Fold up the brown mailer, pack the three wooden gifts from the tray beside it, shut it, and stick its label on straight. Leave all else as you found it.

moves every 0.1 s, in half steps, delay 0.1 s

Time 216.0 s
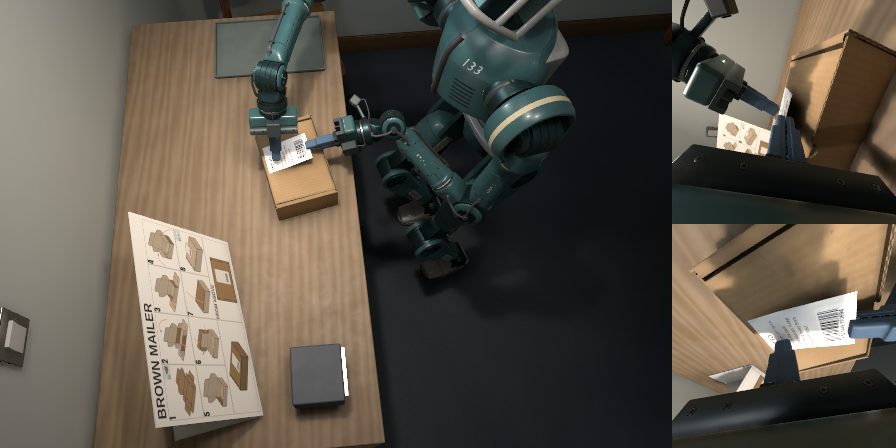C566 R462782428498592461599506508000e487729520 L481781434404522485521597507000e589808408

hold
hold
R500500500 L503498503
L509500505500498500500
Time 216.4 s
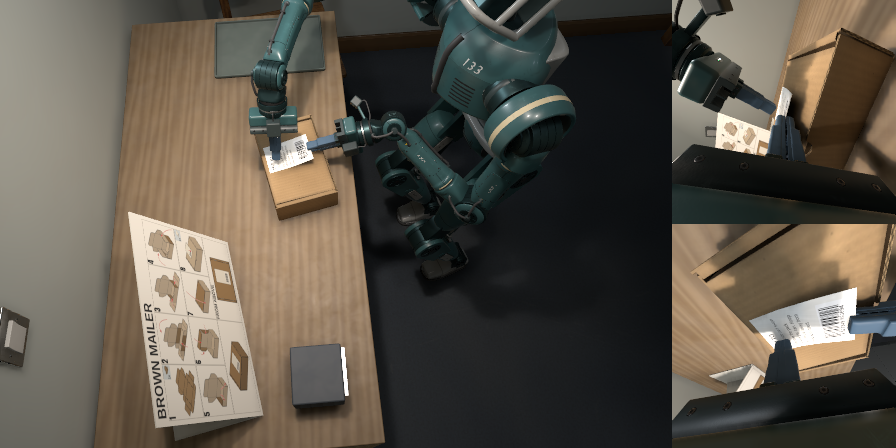C566 R462781428498592461599506508000e487729520 L482782435404522485521597507000e590808408

L511500506e503500497
L510500508e498498489
R500508500 L507500505
R500516500
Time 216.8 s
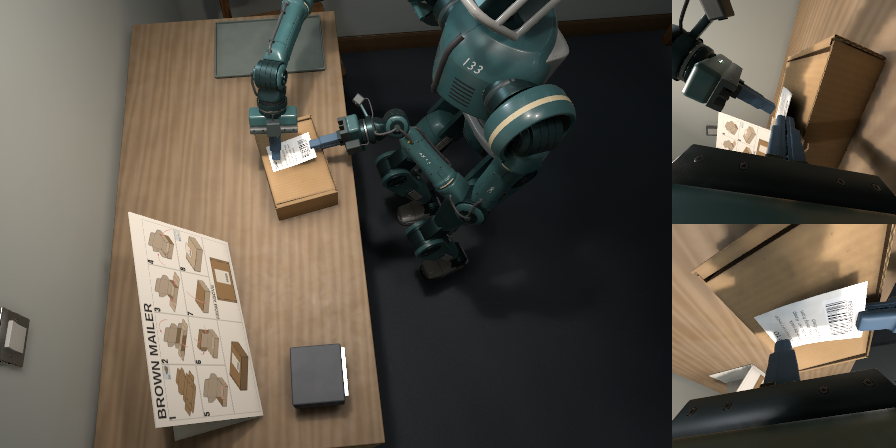C566 R462781428498592461599506508000e487728520 L484782436404522484521597507000e590808407

R500520500
R500520500
R500512500
hold
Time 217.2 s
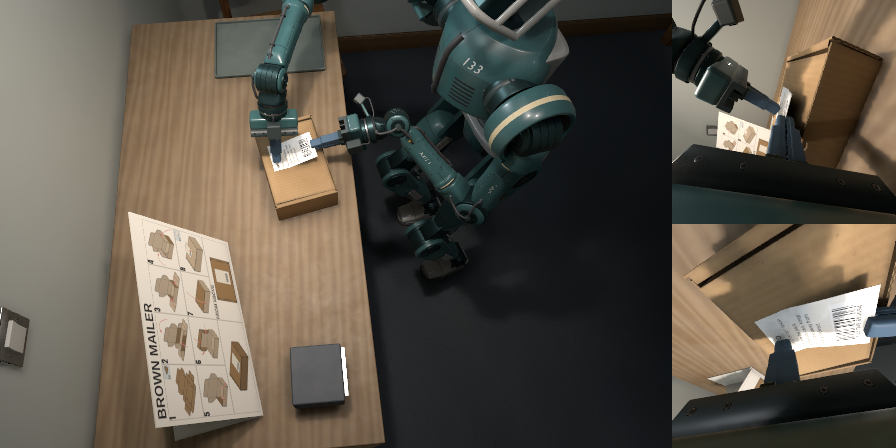C566 R462784428498592461599506508000e487730520 L484782436404522484521597507000e590808407

hold
L500500500500500500513
hold
hold
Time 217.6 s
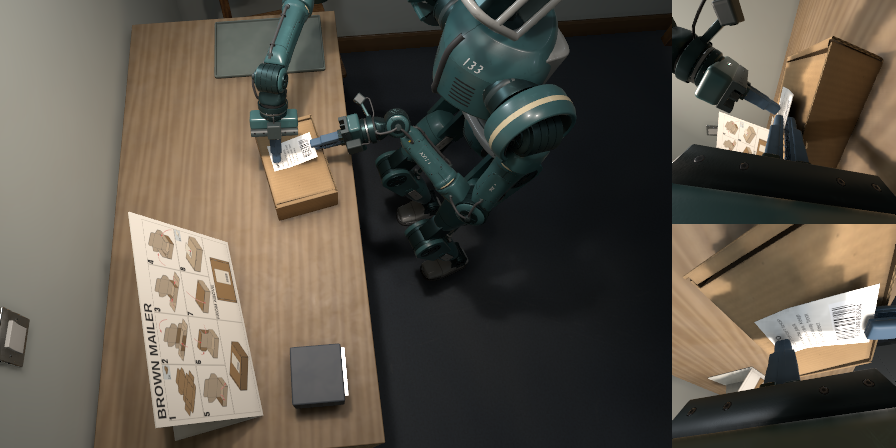C566 R462784428498592460599506508000e487730520 L484782436404522484521598507009e590808407

hold
R500512500 L508498501
L520494503e505502491
L528492504e505500485
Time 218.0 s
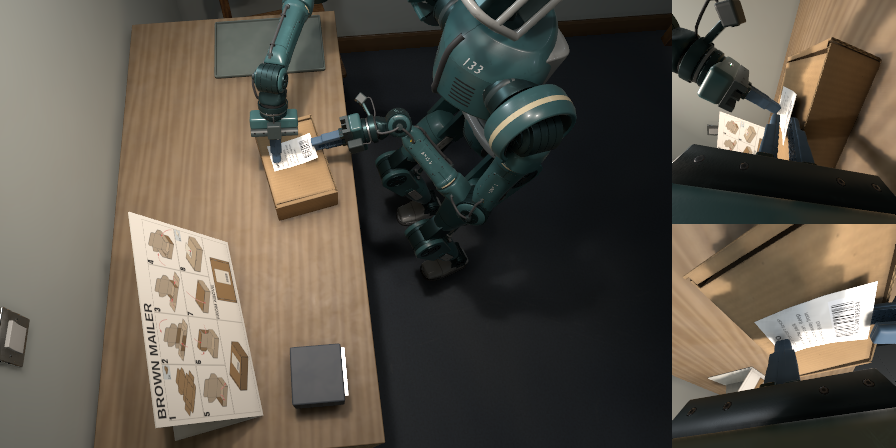C566 R462784428498592460599506508000e487730520 L485782436404522484521598507013e591808407

L530490505e506500483
L524492504e503498486
hold
hold
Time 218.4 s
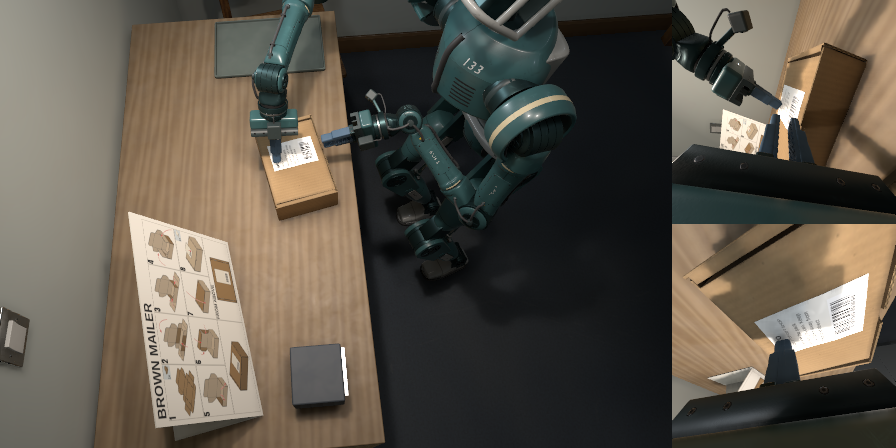C566 R462784428498592460599506508000e487730520 L491779437404522484521598507013e592808404

hold
hold
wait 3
R500500500 L504484461504500489507
R504490501 L508466424506500477512e470490470
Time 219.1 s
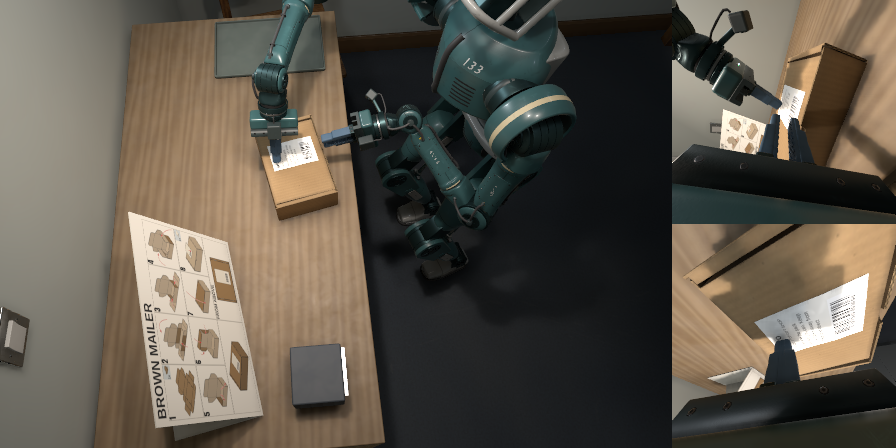C566 R462784428498592461599506508000e487730520 L491779436404523484523597507013e592808404

R521488506 L507470411508502473500e464486457
R542490513 L504482406508502473505e470484453
R542496513 L501490404507500475500e473482452
R531500509 L494494404506500477504e473480452
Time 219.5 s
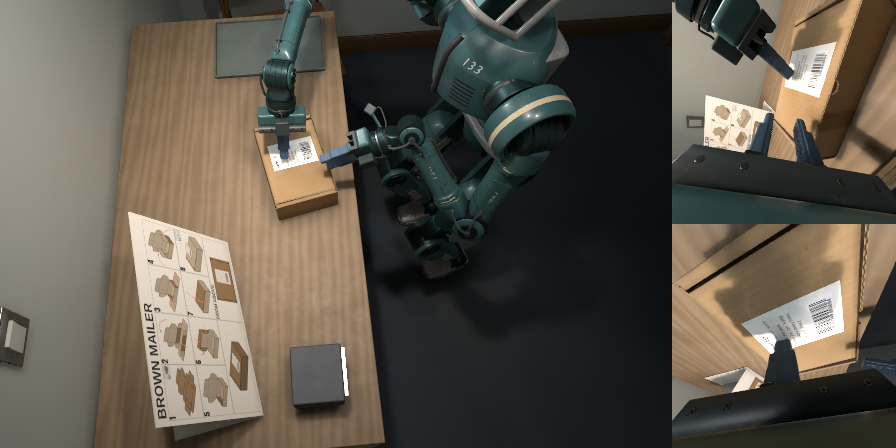C566 R469782430498592461599506508000e487729523 L492774416411543486541590513029e585805395

R515514505 L490496405506500479500e477478451
R506524502 L488498404506500483506e485478452
R500520500 L487498402503500491500e498480453
L487498402501500496511e508482454
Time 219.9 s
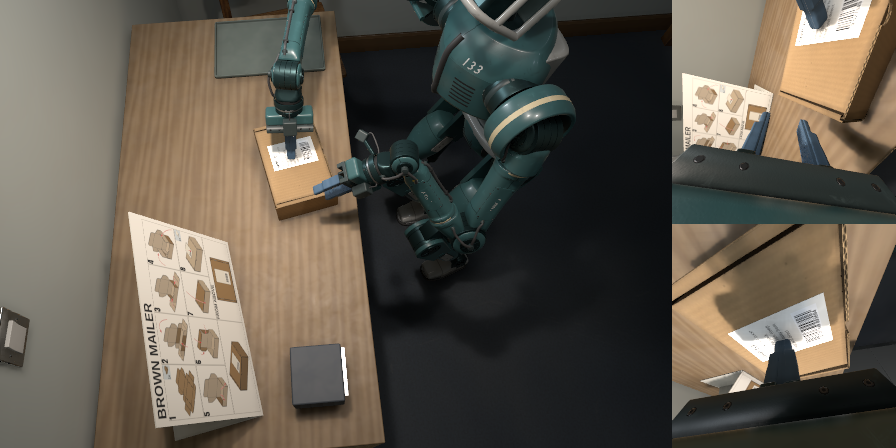C566 R471785431498592461599506508000e487729525 L490773394418556489554583517039e581801384

L484500403e511482457
R500508500 L483500411e511482464
R500498500 L488500445
R504488501 L496500482498498499500
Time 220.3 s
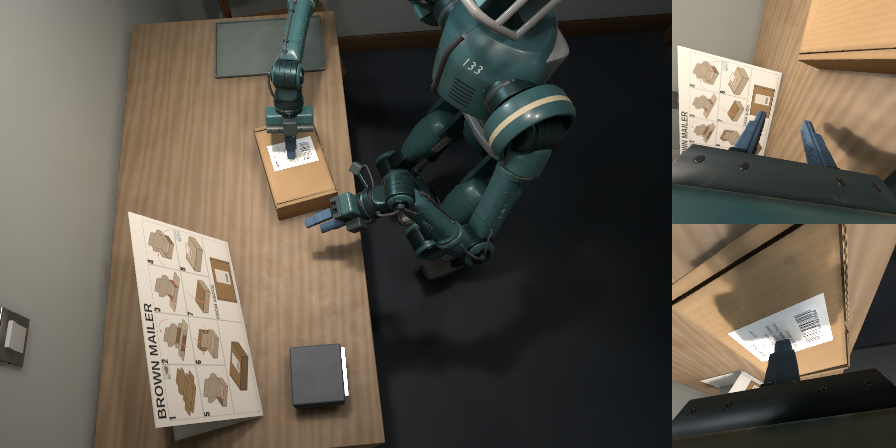C566 R471785431498592461599506508000e488729525 L487773374418557489555582517050e583797375

R523484506
R540490512
R540498512
R531502509
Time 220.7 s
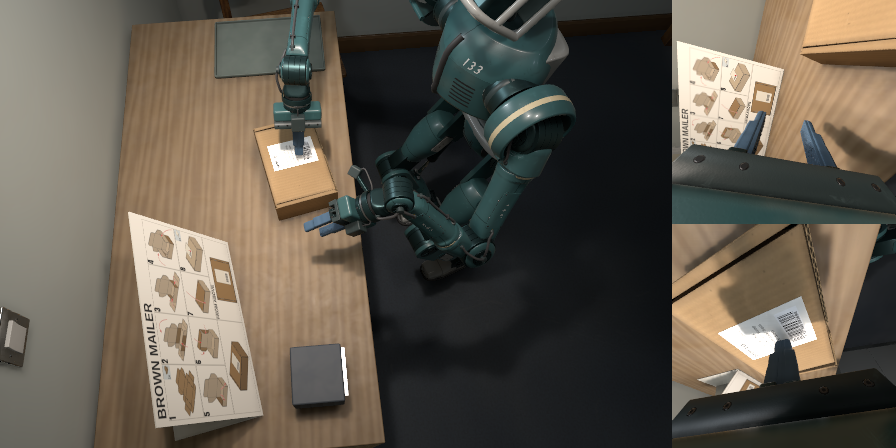C566 R477783433498592461599506508000e488728527 L487773373419557488555582517050e583796374

R517514506
R506524502
R502520501
hold
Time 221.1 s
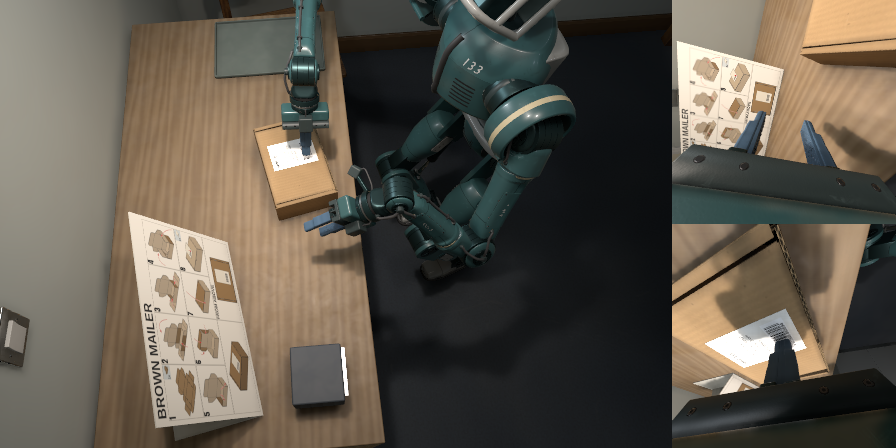C566 R481785434498592461599506508000e488729529 L487772373419557488555582517050e583796374

hold
R500508500
R500498500e500488494
R498484506503500499514e501482503
R491462537500500500500
